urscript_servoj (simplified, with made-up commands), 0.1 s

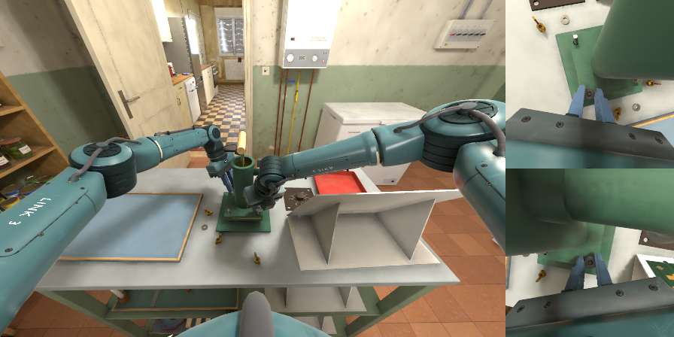R joints 103 16 -119 97 -100 53 -116, 497 -11 88, 32 14 -94, 39 -92 0, 19. L joints 88 11 -106 39 123 -79 -93, 596 91 88, -16 -31 -94, -90 43 1, 19. Torso joints 441. Base. Camera 116 2 524, 80 1 -59, 2 -100 0
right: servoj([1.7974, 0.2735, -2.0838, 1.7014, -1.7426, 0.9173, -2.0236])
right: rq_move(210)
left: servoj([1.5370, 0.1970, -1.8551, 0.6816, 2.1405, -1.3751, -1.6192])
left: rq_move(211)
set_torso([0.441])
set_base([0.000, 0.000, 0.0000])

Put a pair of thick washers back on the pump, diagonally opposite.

right: servoj([1.7978, 0.2679, -2.0828, 1.7046, -1.7501, 0.9196, -2.0108])
right: rq_move(233)
left: rq_move(233)
set_base([0.000, 0.000, -0.0004])
